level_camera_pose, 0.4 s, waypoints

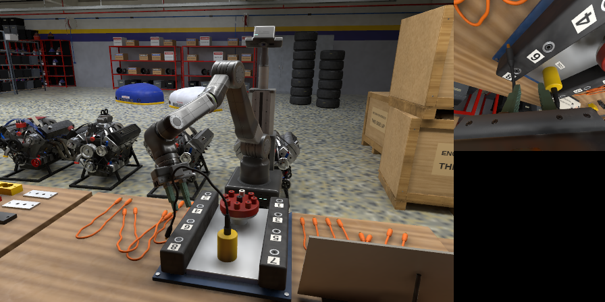R -130 409 800, 34 83 -44, 79 1 61, 32. Base. Camera 577, 0 29 96, 100 -1 0
R468602450534583456579501561032 B500500500

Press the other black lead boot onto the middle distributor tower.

R456612448544589487545490589032
